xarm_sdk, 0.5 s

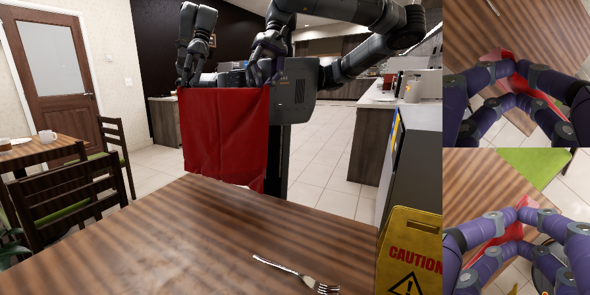R 198 -467 1158, 20 -35 -91, -98 1 -22, 0, tips 22 -7 176, 22 10 176, -22 7 176, -22 -5 176. L 412 -253 1157, 37 -37 -85, -3 -92 39, 0, tips 22 8 177, 22 -10 177, -22 -7 177, -22 7 177. Camera 1090 -485 1194, -94 14 -32, 16 99 -4
right.set_servo_cartesian([197.6, -467.4, 1157.9, -166.4, -19.8, -95.2])
right.set_gripper_position(0)
right.move_thumb(22.1, -7.3, 176.3)
right.move_index(22.1, 10.4, 176.2)
right.move_middle(-22.1, 6.8, 176.5)
right.move_ring(-22.1, -5.4, 176.5)
left.set_servo_cartesian([412.3, -252.6, 1157.0, 155.4, -20.5, 7.3])
left.set_gripper_position(0)
left.move_thumb(22.2, 7.6, 176.6)
left.move_index(22.1, -10.4, 176.6)
left.move_middle(-22.1, -6.5, 177.3)
left.move_ring(-22.1, 6.6, 177.3)

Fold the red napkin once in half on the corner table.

right.set_servo_cartesian([197.5, -467.5, 1157.9, -166.4, -19.9, -95.2])
right.set_gripper_position(3)
right.move_thumb(22.1, 24.1, 157.6)
right.move_index(22.1, -33.5, 148.3)
right.move_middle(-22.1, -36.5, 147.1)
right.move_ring(-22.1, 37.4, 146.5)
left.set_servo_cartesian([412.3, -252.6, 1157.1, 155.4, -20.5, 7.3])
left.move_thumb(22.2, -8.4, 168.6)
left.move_index(22.1, 12.6, 165.6)
left.move_middle(-22.1, 18.5, 164.3)
left.move_ring(-22.1, -18.4, 164.3)
